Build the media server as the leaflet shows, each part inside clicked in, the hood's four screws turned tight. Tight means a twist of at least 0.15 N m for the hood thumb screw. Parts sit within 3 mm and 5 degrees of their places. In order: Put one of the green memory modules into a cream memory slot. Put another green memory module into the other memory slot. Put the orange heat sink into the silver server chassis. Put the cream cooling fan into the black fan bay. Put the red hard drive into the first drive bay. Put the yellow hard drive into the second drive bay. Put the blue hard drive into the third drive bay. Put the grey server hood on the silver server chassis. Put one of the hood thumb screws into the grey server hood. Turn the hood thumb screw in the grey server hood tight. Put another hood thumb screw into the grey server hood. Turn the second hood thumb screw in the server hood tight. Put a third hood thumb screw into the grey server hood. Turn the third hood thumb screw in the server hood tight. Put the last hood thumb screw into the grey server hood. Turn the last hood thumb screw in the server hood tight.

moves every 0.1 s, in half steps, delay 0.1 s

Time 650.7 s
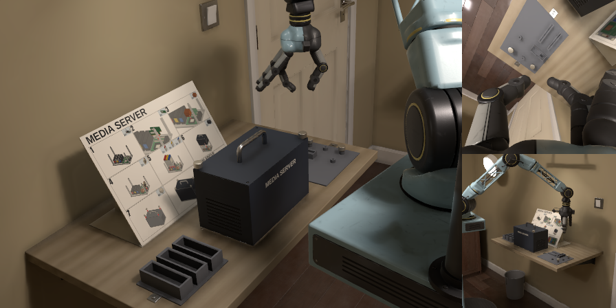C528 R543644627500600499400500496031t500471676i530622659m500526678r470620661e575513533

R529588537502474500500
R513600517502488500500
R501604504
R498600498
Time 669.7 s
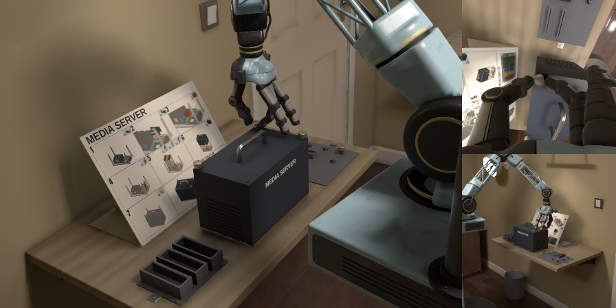C528 R505649583500600500586500450020t500478675i530600675m500521678r470598675e512506494

R500498500498402500500i500517488m500505500r500516490
R500500500498402500500t500497500i500512491m500502500r500516489
R500500498500402502500r500513490
R500500498500402502500i500507494r500509492
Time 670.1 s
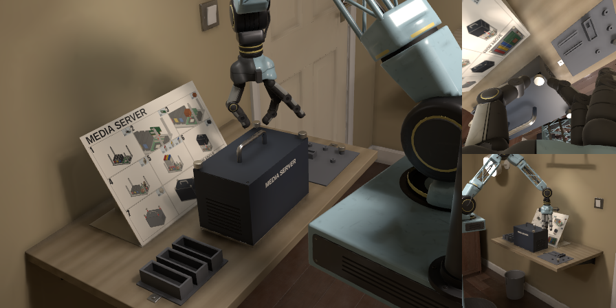C528 R505649583501600500595499531032t500471676i530616665m500527678r470617664e521502498

R502498498500402502500i500508493
R502500500500402502500i500507494r500503497
R502500500500402500500
R500500500500402500500
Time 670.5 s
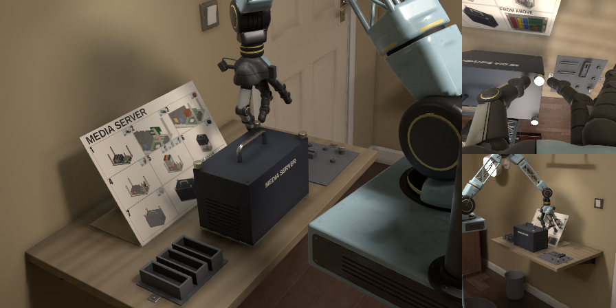C528 R505649582500600500549500587032t500471676i530623658m500527678r470624657e531500503

R500500500500402500500i500501499
R502500500498402502500
R502498500498402502500
R502500502500402502500
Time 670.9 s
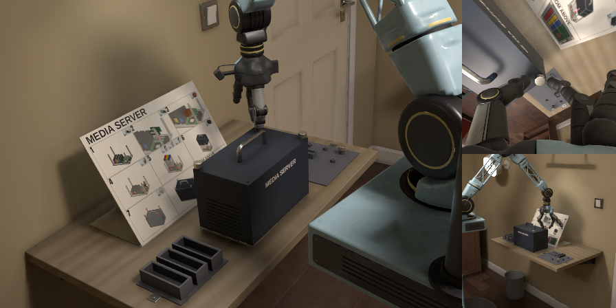C528 R506648582500600500475500597032t500471676i530624657m500527678r470624657e539499507

R500500500500402500500
R500500500500402500500
R500500502500402502500
R502500502500402502500
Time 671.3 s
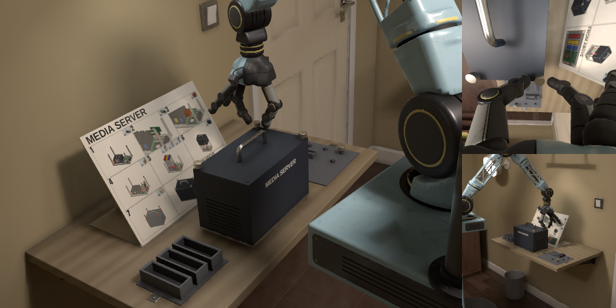C528 R505648583500600500416500554032t500471676i530625657m500527678r470624657e547499511

R502500500500402500500
R498500500500402500500
R498500500500402500500
R500500502500402502500
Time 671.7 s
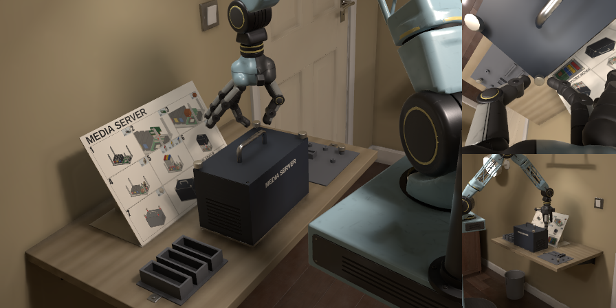C528 R505648583500600500400500491032t500471676i530625657m500527678r470624657e555500516

R500500500500402502500
R500500500500402500500
R498500500500412500500
R498498500500448500500
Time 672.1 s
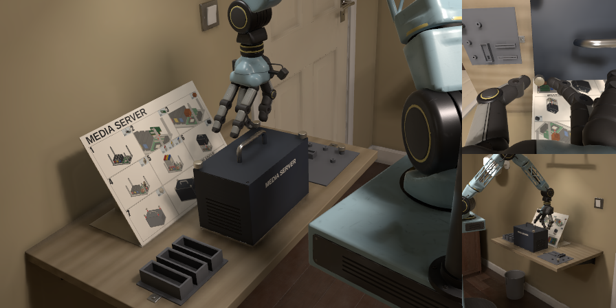C528 R505649583500600500440500420032t500471676i530625657m500527678r470624657e564502520

hold
R498500500
hold
Rt500501500m500498500
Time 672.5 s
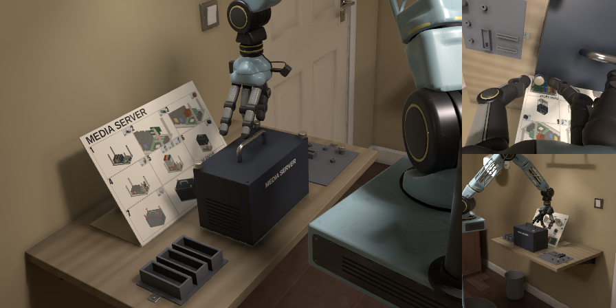C528 R505648583500600500453500412032t500471676i530625657m500527678r470624657e566503522

R500502498500500500500t500504500m500495500
R498504498500498500500
Rt500504500m500495500
R500502500500502500500t500504500m500495500
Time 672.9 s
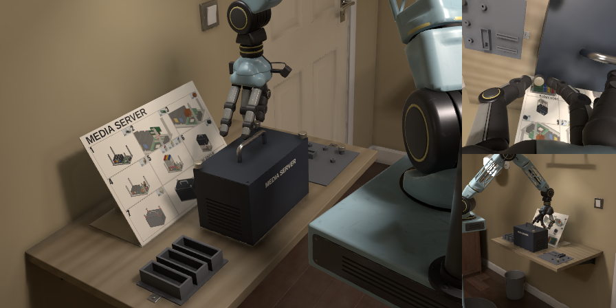C528 R505649583500600500453500412025t500474676i530625657m500522678r470624657e566503522

R500500500500500500500t500504500m500495500
R500500500t500504500m500499500
R502500500500502500500t500504500m500501500
R500500500500510500500t500502499i500499501m500494498r500500501
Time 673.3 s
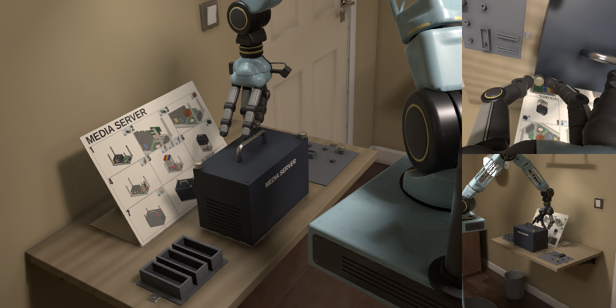C528 R505649583500600500453500412019t500478676i530625657m500520678r470624657e566503522

R500502500500526500500t500507497i500494505m500484494r500496504
R500502500500546500500t500512495i500493506m500476490r500493506e489498494
R502500500500570500500t500513495i500492506m500476490r500493506
R502500500500588500500t500513495i500492506r500492506
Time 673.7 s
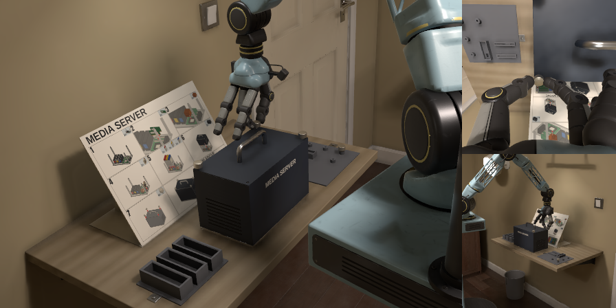C528 R505649583500600500432500427016t500479675i530619661m500518677r470620661e565503521

R502500500500594500500i500492506r500492506
R502500498500596500500i500492505r500492506
R502500498500596498500i500492505r500492505
R502500498498596498500i500492505r500492505
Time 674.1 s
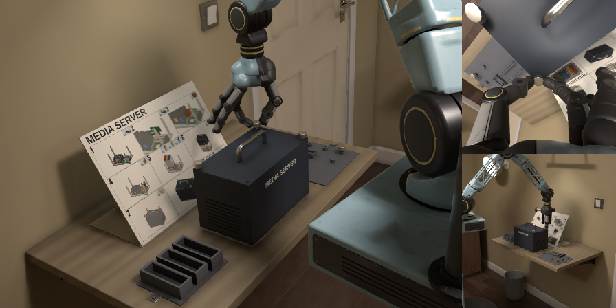C528 R505649583500600500400500490015t500479675i530610668m500518677r470611668e557501517

R502500498500596500500i500492505r500492505
R503502497500596500500i500492505r500492505
R503502497500596498500i500492504r500493504
R501504496498594498500
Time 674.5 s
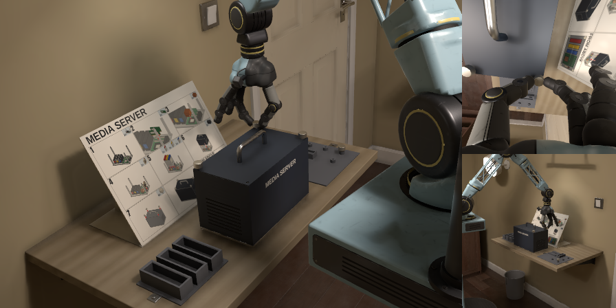C528 R505649583499600500420499559015t500479675i530601674m500518678r470602674e549500513

R501504496500594500500
R501504496500596500500i500497501
R501504496498596498500
R499504496498596498500
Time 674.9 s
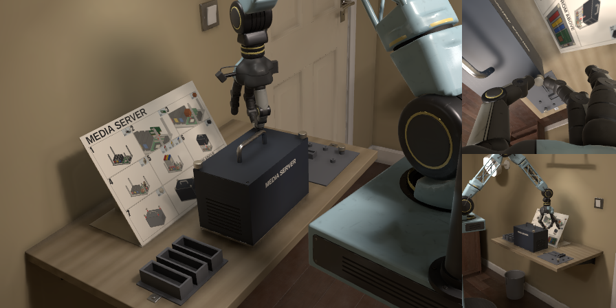C528 R505649583499600500480500598015t500479675i530595676m500518678r470599675e541499508

R499504496500596498500
R499504496500596500500
R498504498500594500500
R498504498500594500500
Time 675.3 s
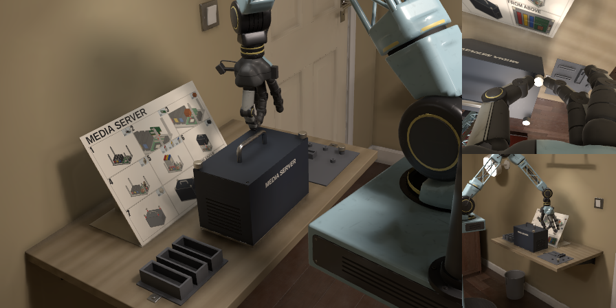C528 R505649583500600500550500586015t500479675i530594676m500518677r470599675e532500504

R498504498498596500500
R498504500498596500500
R498504500500596498500
R498504500500596498500
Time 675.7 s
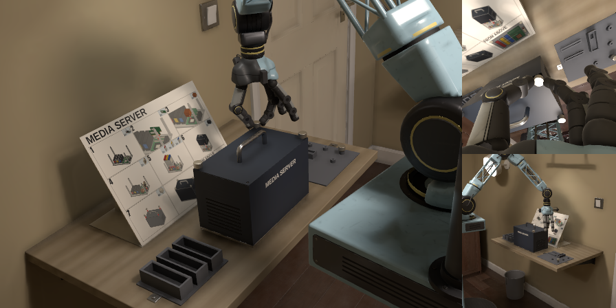C528 R505649583499600500592501539015t500479675i530594676m500518677r470599675e524502500

R498504500500596500500
R498504502500594500500
R498504502500594498500
R500504502500594498500
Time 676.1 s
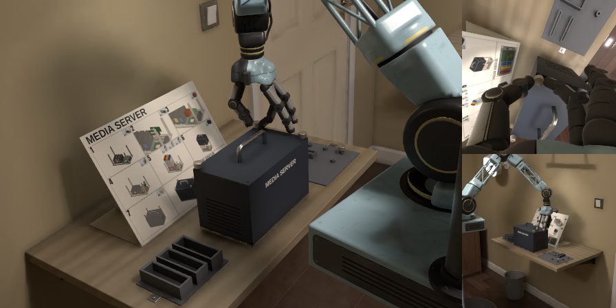C528 R505649582500600500592500460015t500479675i530594676m500518677r470599675e515505495

R500504502500568500500
R500504502500528500500
hold
hold
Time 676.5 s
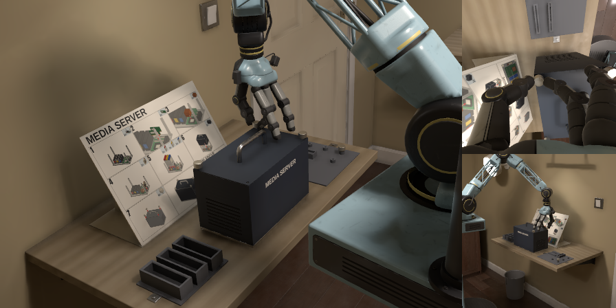C528 R505649582500600500568500427015t500479675i530594676m500518677r470599675e508508492

R500500502t500509497m500485494r500499500
R500496502500496500500t500502499m500496499r500499500
R500496502500492500500t500499500m500501500r500501500
R502496502500482500500r500501500
R502496500500450500500t500499500
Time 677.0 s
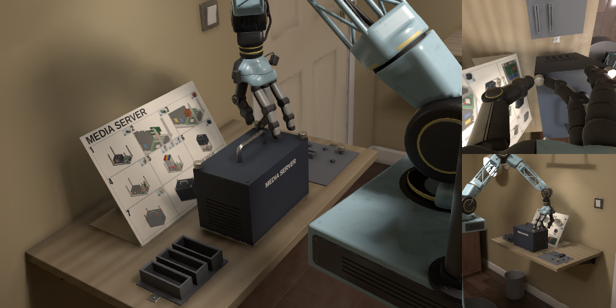C528 R505649583500600500570500429018t500478675i530594676m500520678r470598675e508508492

R500498498500420500500t500498500m500500499
R500500498500406502500t500496500m500502499
R500500500500402502500t500494500i500513494m500506499r500511494
R500500500500402500500i500517491m500507500r500514491
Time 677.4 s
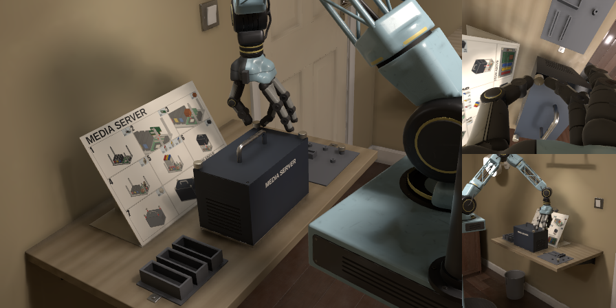C528 R505648583500600500593500464020t500477675i530594676m500521678r470599675e515505495

R500500500500402500500t500497501i500520488m500505501r500513491
R500500498498402500500i500516489m500502501r500514489
R502498498498402500500i500514490r500515488
R500500498500402502500i500509493
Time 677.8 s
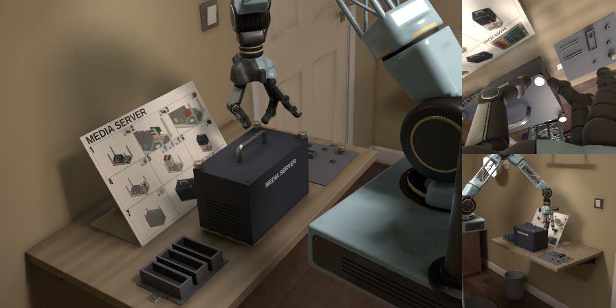C528 R505649583500600500593500538031t500472675i530612667m500527678r470609670e524502500

R500500500500402502500i500505495
R502500500500402502500
R502498500500402502500r500505496
R502500500500402500500
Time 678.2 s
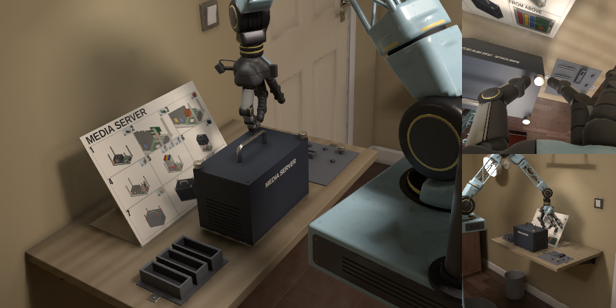C528 R505649583500600500533500594032t500472676i530623658m500527678r470621660e533500504

R500500500500402500500r500503497
R500500500500402500500i500501500
R502500500500402502500
R500500500498402502500
